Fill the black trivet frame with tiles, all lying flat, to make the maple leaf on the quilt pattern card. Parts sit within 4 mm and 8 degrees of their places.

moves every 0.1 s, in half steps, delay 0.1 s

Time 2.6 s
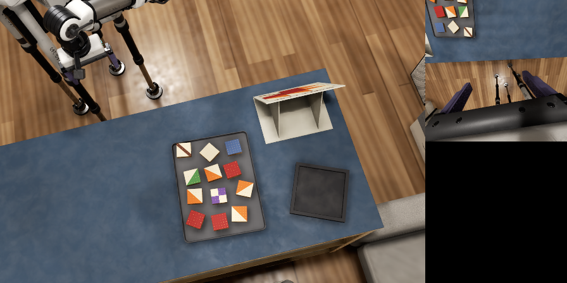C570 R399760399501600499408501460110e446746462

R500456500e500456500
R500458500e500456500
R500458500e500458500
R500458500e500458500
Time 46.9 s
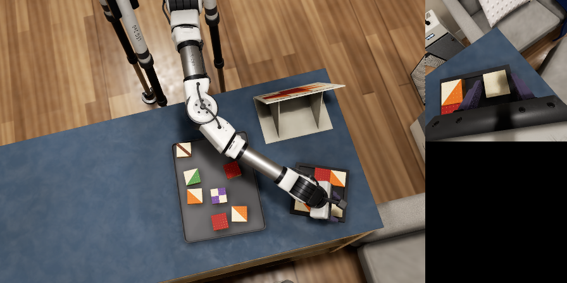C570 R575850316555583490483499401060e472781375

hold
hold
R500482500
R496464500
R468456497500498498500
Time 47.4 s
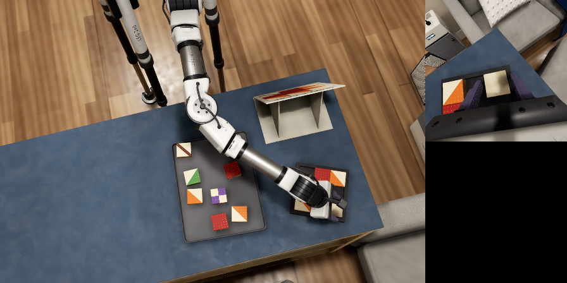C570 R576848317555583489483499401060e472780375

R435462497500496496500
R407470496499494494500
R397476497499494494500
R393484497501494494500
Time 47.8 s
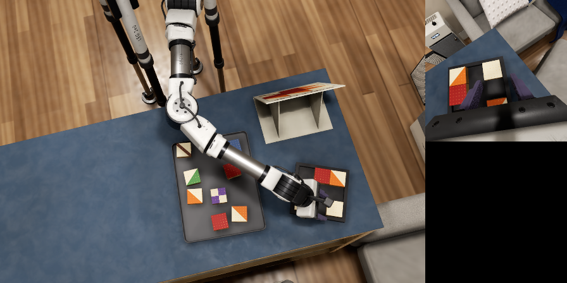C570 R559840316558581490486498401060e453776374

R393488497501492494500
R391494498501492494500
R391498498499494494500
R391500498499494494500
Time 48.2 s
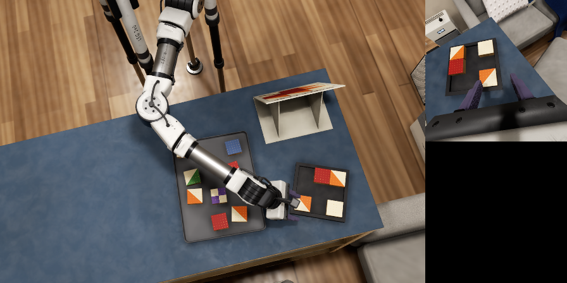C570 R540839316561579493490499400060e438777376

R391502498501492494500
R393508497501492494500
R393510495501494494500
R393516497501494494500
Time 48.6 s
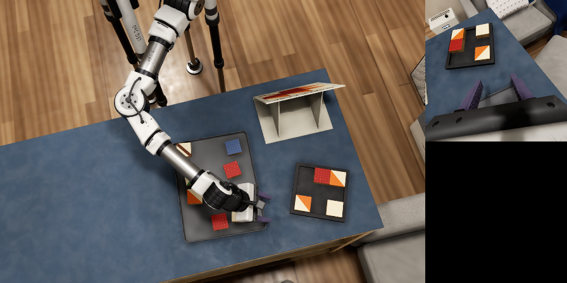C570 R516840315565576496495499400060e419783385

R397520497502494496500
R417526499500494496500
R441524498500496496500
R470516501
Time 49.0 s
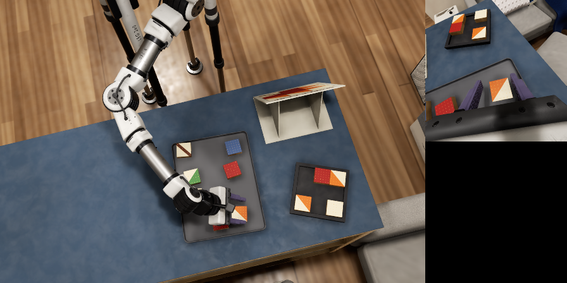C570 R500844315567574499499499400060e411787390

R488506499
hold
hold
hold
R508522497500498502500
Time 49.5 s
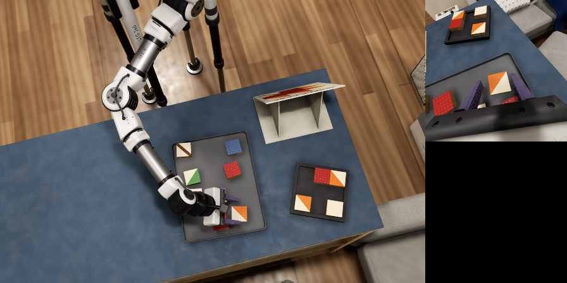C570 R497845315568574499499500400060e410789391

R514540497
R512540497
R504520498
hold
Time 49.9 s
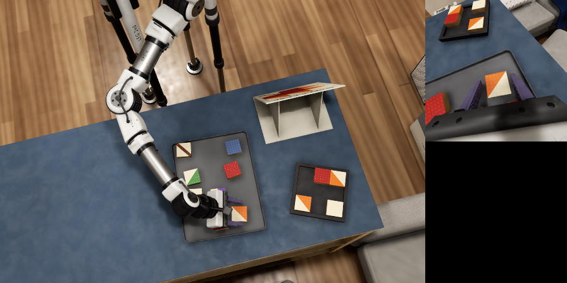C570 R499851314567574500500500400060e413792390

hold
R500500500500500500477
hold
hold
hold
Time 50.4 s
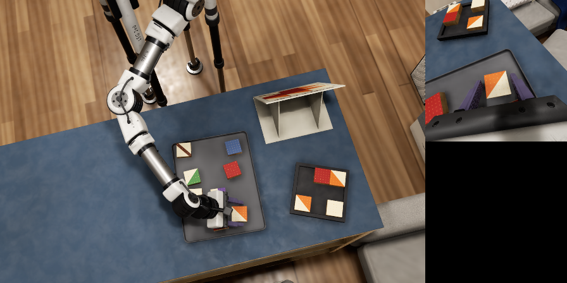C570 R499852314567574500500500400060e413792390

hold
hold
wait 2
R500474500
R504448500
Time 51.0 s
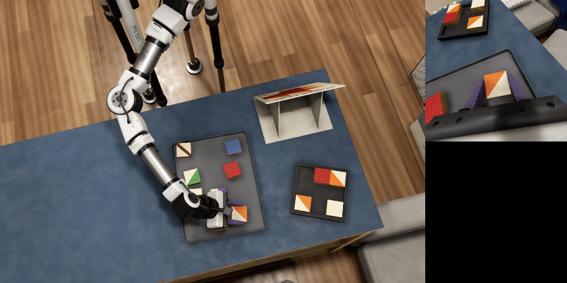C570 R499852314567574500500500400048e413792390

R532438503500502500500
R569450507500504500500
R602466509500506500500e535468472
R612476508500510500500
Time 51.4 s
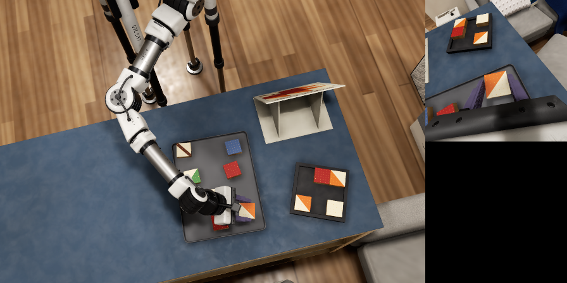C570 R508841315567574499498500400048e414787388

R616486510500510500500
R616492510500510500500
R618498509500508500500
R618504509500508500500
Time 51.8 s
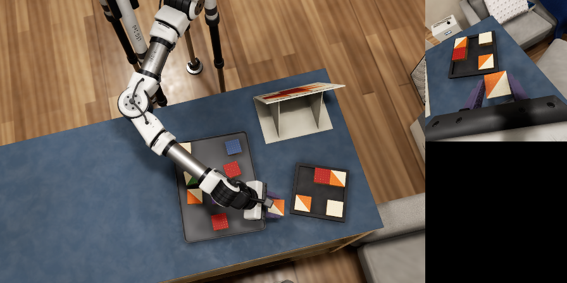C570 R531838317567574495492500400048e424782382

R618510511500510500500
R612518510500510500500
R597522508500508500500
R577526506500506500500
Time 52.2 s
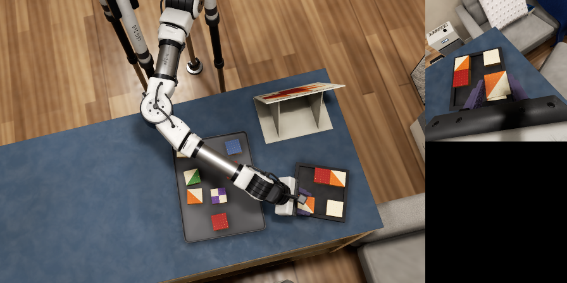C570 R554840319566574491486501401048e441780376

R549522503498504500500
R524516501498504500500
R508508499
R502502502
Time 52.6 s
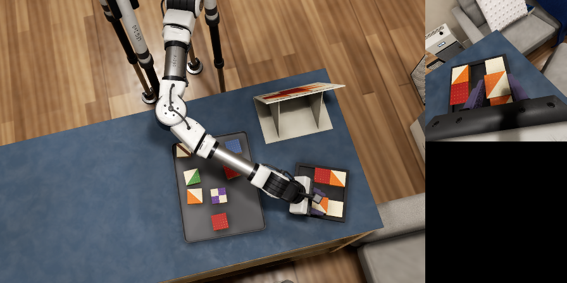C570 R563844319566574488483500402048e451781375

hold
hold
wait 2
R500504500
R498508500500500498500
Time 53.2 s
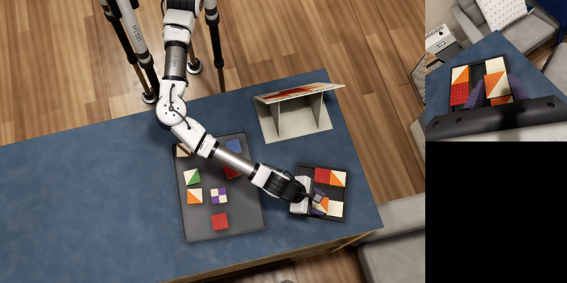C570 R563844319566574488483500402048e451781375

R498512500
R500512500
R500518500
R500522500
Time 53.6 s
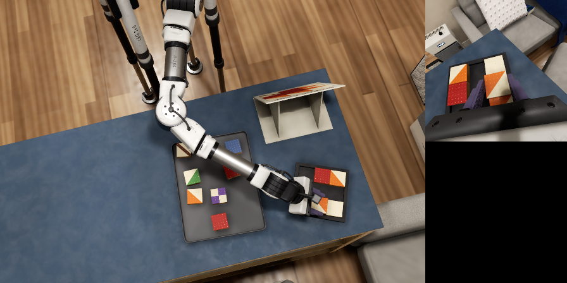C570 R563847319567574488483500402048e450782375

R500518498
R500512496500500500514
R500506496500500500512
hold
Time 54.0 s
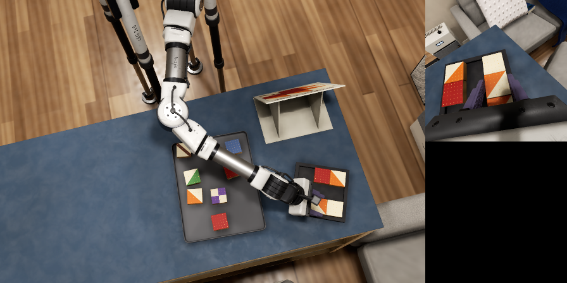C570 R563850319567574488483500401048e451785375

hold
hold
hold
hold
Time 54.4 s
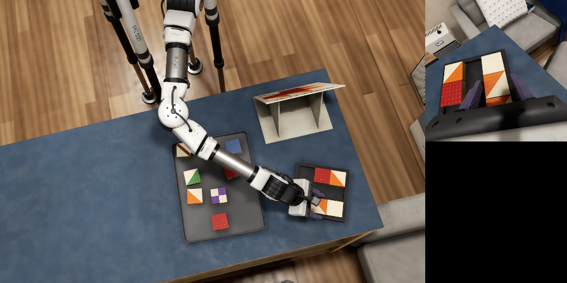C570 R563850319567574488483500401060e452785375

hold
R500482500
R494466503
R465458516500498504500
R433466531501496508500
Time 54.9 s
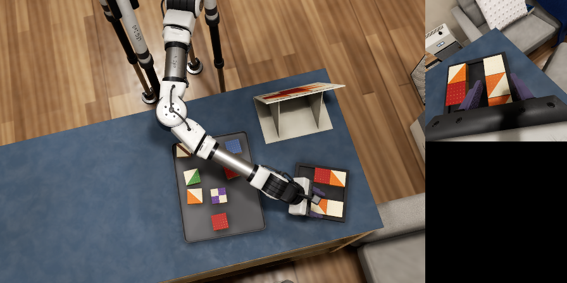C570 R561845320566574489483500401060e448781375

R408474542501494512500
R398478547501492512500
R393484550503492514500
R393488552503492514500
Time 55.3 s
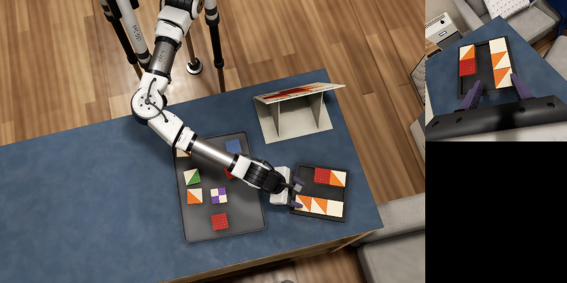C570 R544841328561579491487499401060e435774377

R393492552503494514500
R393494552501494512500
R391496552501492512500
R391498552501492514500
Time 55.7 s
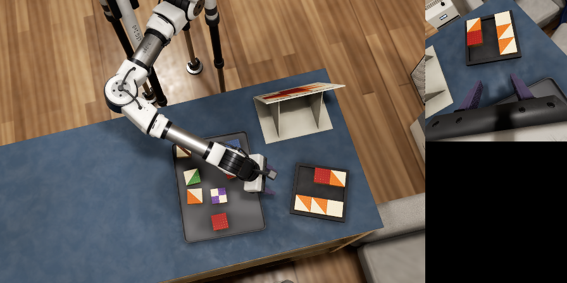C570 R520839339553584495491499400060e413766386

R391500550501492514500
R393502550501492514500
R391504552501492512500
R391504552501494514500
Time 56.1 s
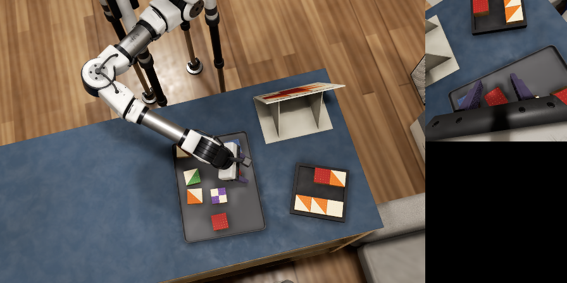C570 R498839349546589497496499400060e399760398

R391506552501494514500
R393506550501492514500e449468566
R393510550501492512500
R393512550501494514500
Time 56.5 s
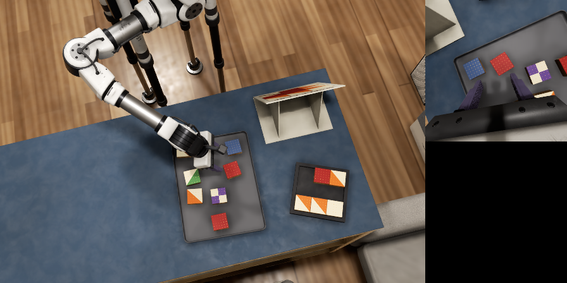C570 R479840358538592499500499400060e390756408

R393518550501494514500
R396520547501494514500
R416522539501494510500
R441520529501496508500
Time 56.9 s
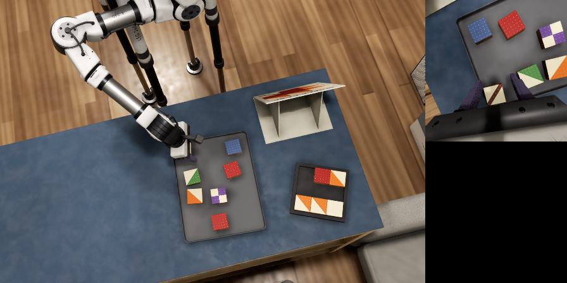C570 R457844369529596501505500400060e380751426

R467514516
hold
hold
hold
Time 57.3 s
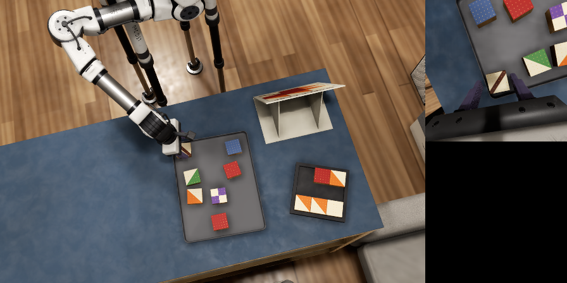C570 R453846371528596502506500400060e379751428

R494520499500498500500
R488536499
R490536499498498500500
R496518498
R500506500
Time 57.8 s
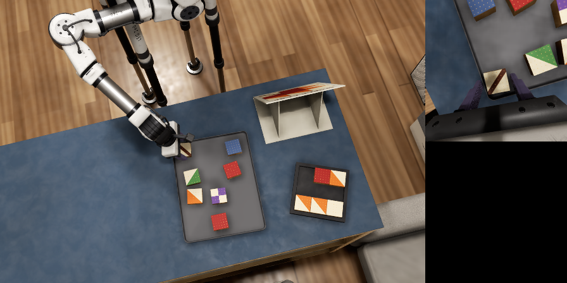C570 R451851371528596502507500400060e379754428

hold
hold
R500500500500500500477
hold
hold
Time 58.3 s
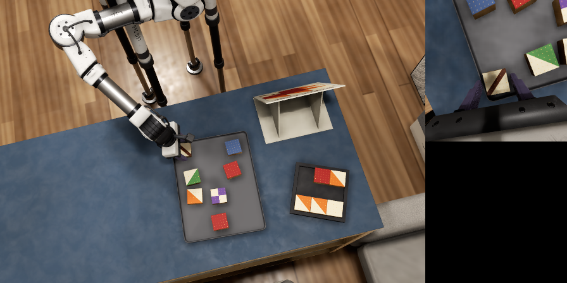C570 R451852371527596501507500400060e379754428

hold
hold
hold
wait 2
R500474500
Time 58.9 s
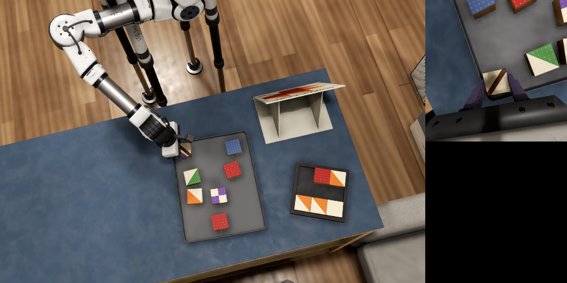C570 R451852371527596502507500400048e379754428

R506448497
R533444488500502500500
R568460479502504500500
R596474472502506500500
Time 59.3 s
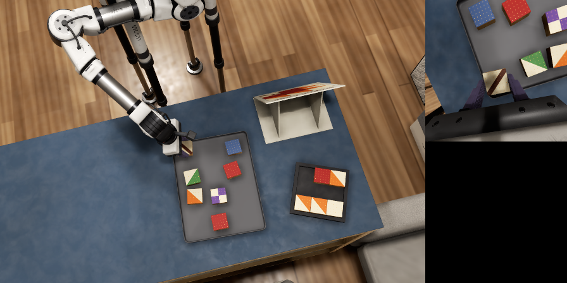C570 R455843370527596501506499400048e379750428

R605480471500508500500
R609484470500508500500
R609488470500508500500
R611492468500506500500
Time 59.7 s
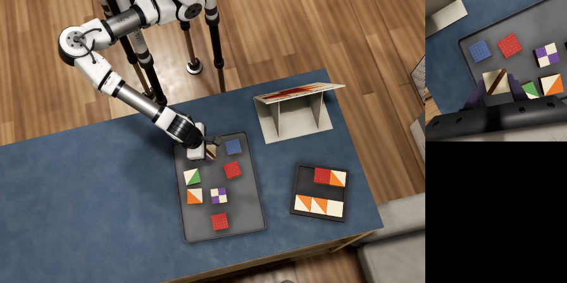C570 R476840363527596501501500400048e389748412

R611494470498506498500
R612496472498508498500
R610498472500508500500
R612500472500508500500
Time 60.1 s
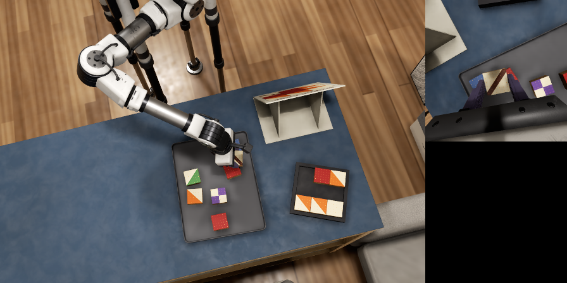C570 R501839357527596499495500400048e409748392

R612502474500508500500
R612504474500508500500
R610506476500506500500
R610510476498506500500
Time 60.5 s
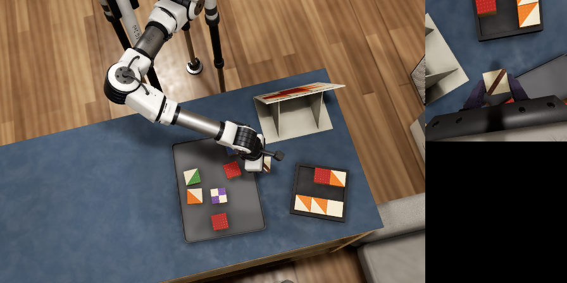C570 R521839352527596498491501400048e423750384

R610512478498508498500
R612516480498508498500
R607520482500508500500
R587522489500506500500
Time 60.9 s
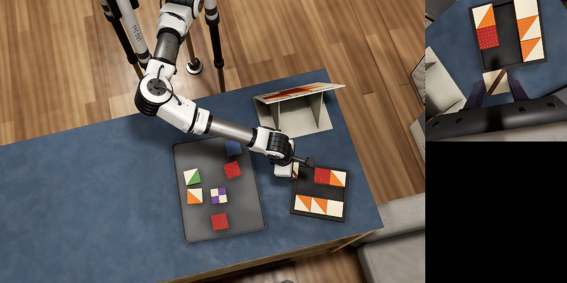C570 R543842347527596496486500401048e443754376

R562522493
R532512497498502498500
hold
R500500500
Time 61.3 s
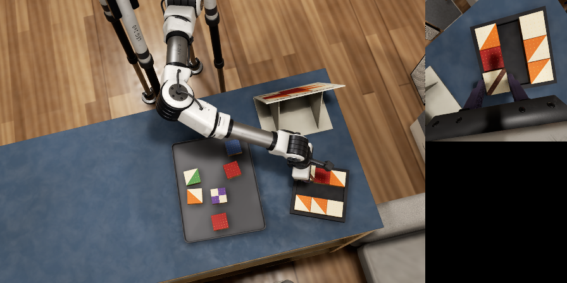C570 R554845346527596495483500401048e457759374

hold
hold
R500502498
R500504498498500500500
R500508498
